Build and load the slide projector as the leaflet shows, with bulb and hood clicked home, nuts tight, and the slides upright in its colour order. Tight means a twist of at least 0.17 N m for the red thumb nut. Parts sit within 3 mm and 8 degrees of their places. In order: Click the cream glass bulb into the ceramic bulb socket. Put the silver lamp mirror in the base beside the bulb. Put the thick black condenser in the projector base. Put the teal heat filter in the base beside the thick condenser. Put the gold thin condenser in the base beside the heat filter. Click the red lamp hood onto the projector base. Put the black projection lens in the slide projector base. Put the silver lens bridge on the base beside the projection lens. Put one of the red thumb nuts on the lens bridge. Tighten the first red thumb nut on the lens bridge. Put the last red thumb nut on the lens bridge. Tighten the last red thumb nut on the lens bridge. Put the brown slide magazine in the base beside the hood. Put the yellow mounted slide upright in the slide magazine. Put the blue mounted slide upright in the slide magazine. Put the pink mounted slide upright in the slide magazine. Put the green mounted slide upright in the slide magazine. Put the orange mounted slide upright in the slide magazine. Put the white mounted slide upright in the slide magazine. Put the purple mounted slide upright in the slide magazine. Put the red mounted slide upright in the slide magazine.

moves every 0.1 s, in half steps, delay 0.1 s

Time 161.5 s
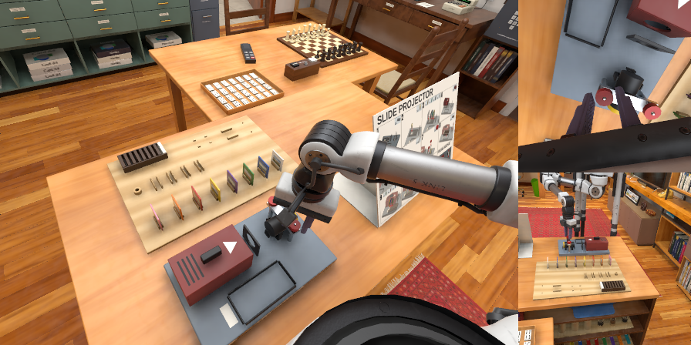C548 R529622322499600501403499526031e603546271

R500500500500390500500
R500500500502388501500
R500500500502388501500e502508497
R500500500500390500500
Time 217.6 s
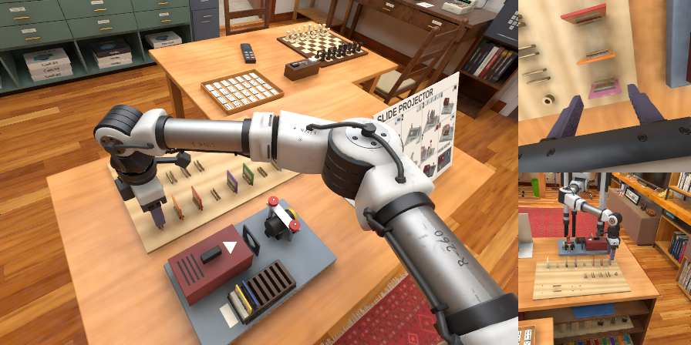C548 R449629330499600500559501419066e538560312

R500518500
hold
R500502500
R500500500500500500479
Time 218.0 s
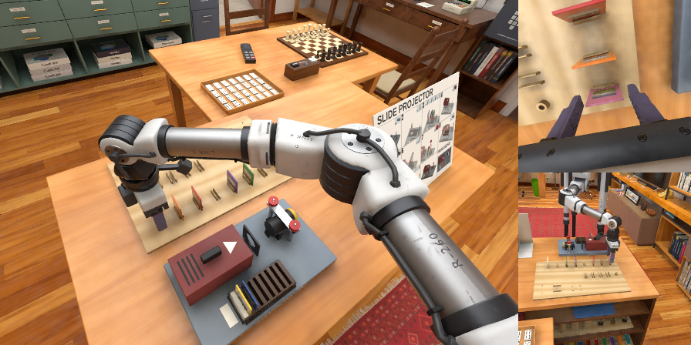C548 R449633330499600500559501419066e538562311

hold
hold
hold
hold
hold
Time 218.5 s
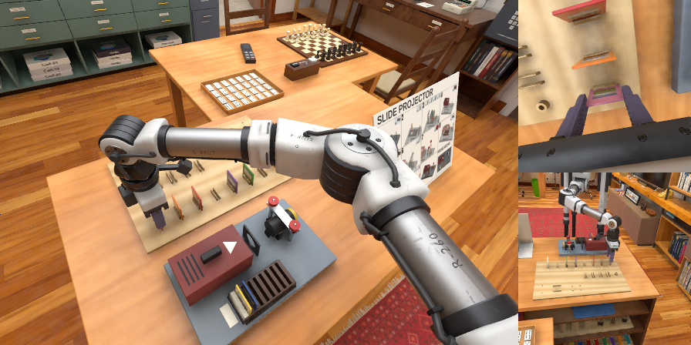C548 R449633330499600500559501419049e538562311

hold
R500500500500500500495
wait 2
R500486500
R501468498
R510452494
R523442487e528476508
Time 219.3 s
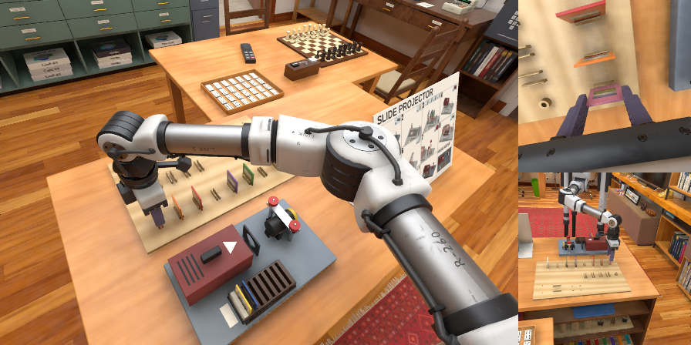C548 R449630330499600500559501419049e538560312

R543438473
R560438459
R573444450
R580452445499502497500
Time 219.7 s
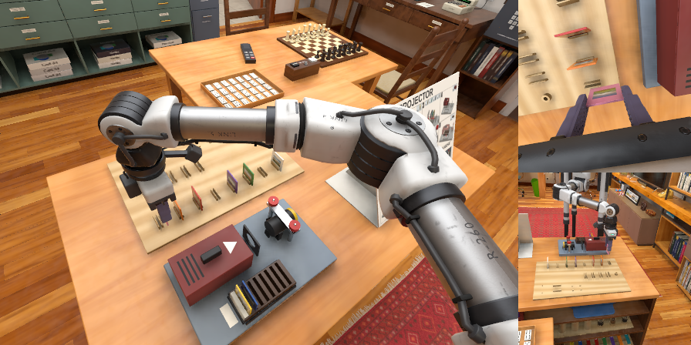C548 R458617324498600501559502419049e549554313

R584460442
R584464442
R585466440
R585468440
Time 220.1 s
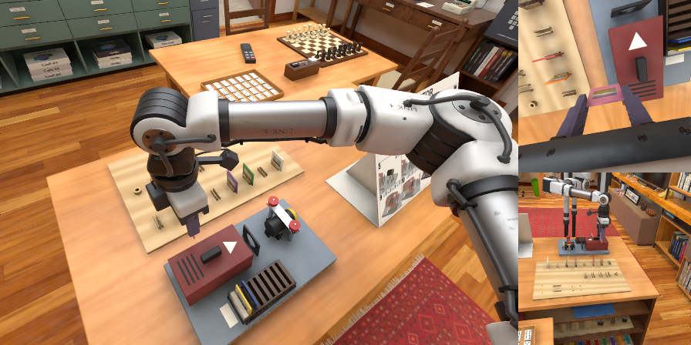C548 R475608312499600501558502419049e567547313

R588476439
R588488439
R584508442
R577530447e569520479
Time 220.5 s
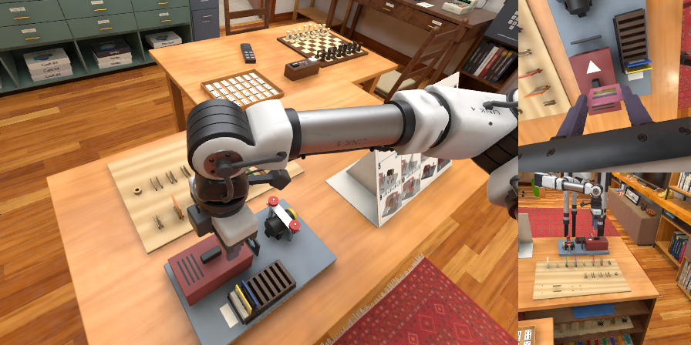C548 R494603299499600501558501419049e585543309

R557550460
R536560474
R518560487
R508552493
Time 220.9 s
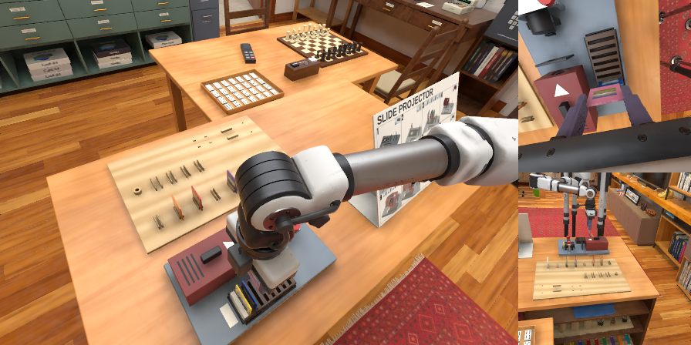C548 R507612290500600501558501419049e596548306

R502538496
R500526500
R500512500
hold
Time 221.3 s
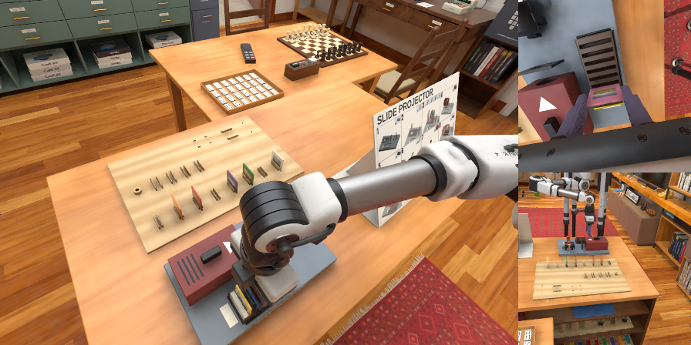C548 R508621289500600501558501419049e596553306

R500500500
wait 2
R500504500
R500508500
R500510500
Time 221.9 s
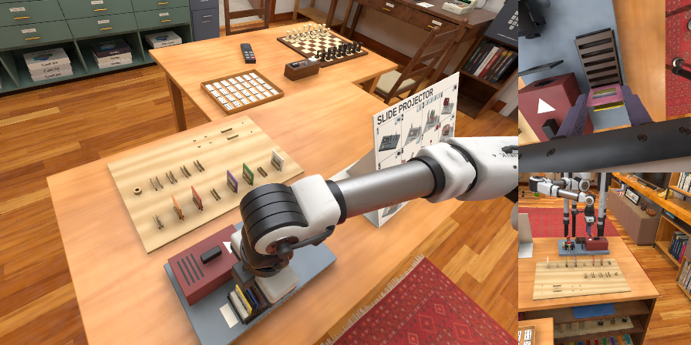C548 R508622289500600501558501419049e596553306

R500512500
R500512500
R500510500
R500510500
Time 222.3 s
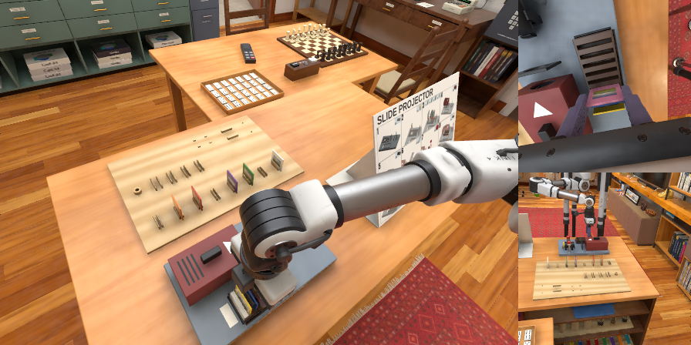C548 R508625289500600501558501419049e596554306

R500510500
R500510500
R500512500
R500512500
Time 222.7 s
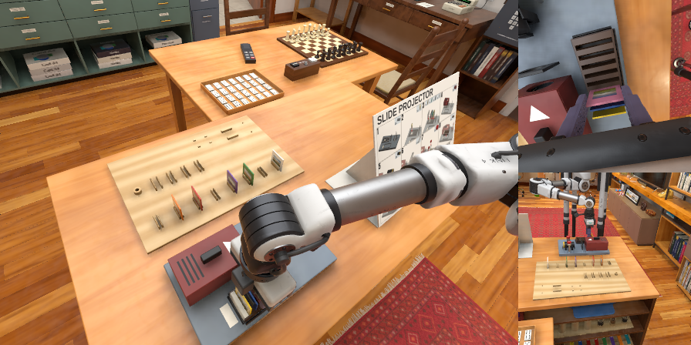C548 R508627289500600501558501419049e596555307

R500510500
hold
R500502500499500502514
R500502500497500501511
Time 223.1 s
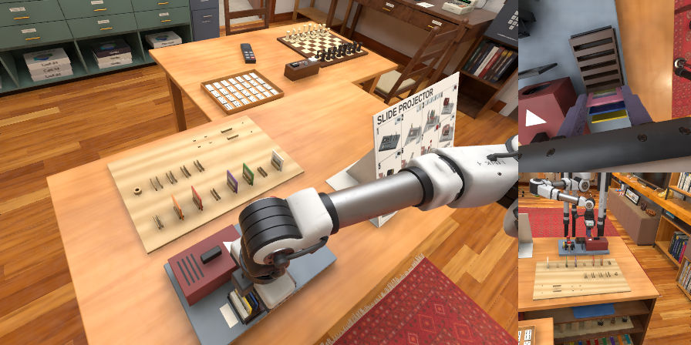C548 R508629289500600501558501419049e596556307

hold
hold
hold
hold
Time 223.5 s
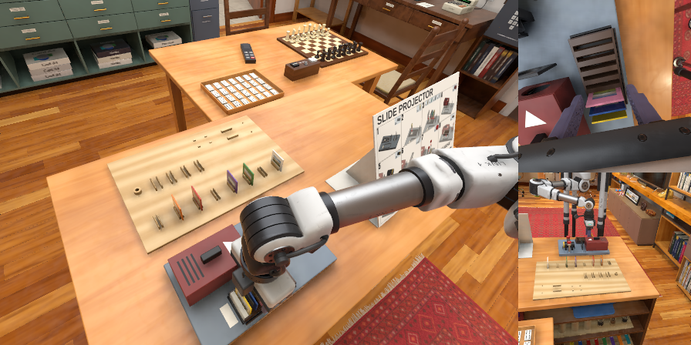C548 R508629289500600500558500419060e596557306

hold
hold
R500486500
R499470502500500500506
